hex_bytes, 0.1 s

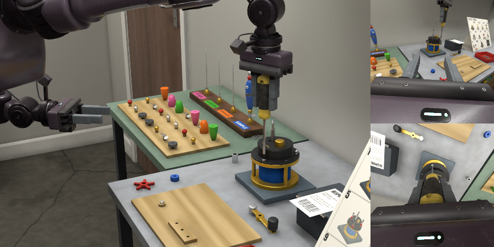R 161 463 1300, -1 100 -1, -73 0 68, 33. L -228 531 1443, 98 -1 -20, -20 0 -98, 49. Base. Camera 693, -1 36 93, 100 4 0

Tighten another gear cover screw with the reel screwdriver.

8008007ED8008007A7FFF8008008008008008008D7800800800
